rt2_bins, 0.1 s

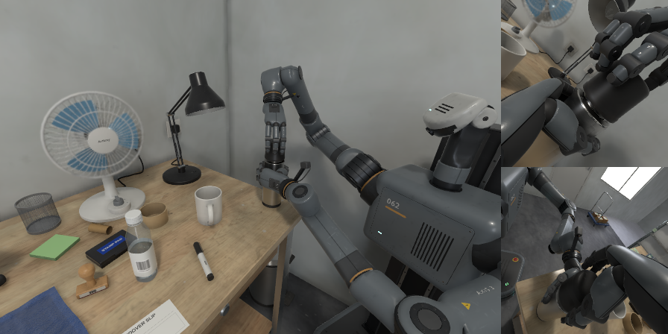R 316 -384 1113, -1 0 -100, 49 87 0, 79, tips 17 -1 123, 28 95 125, 6 95 124, -17 94 121. L 311 -406 1023, -62 -78 -8, -78 62 1, 45, tips 16 -9 123, 26 -70 124, 6 -69 125, -15 -75 121. Camera 751 220 1377, -44 -79 -43, -88 48 2

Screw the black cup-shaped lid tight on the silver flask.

0 128 128 128 128 128 128 45 128 128 128 128 128 128 128 128 128 128 128 128 128 128 128 128 128 128 176 128 128 128 128 128 128 128 128 128 128 128 128
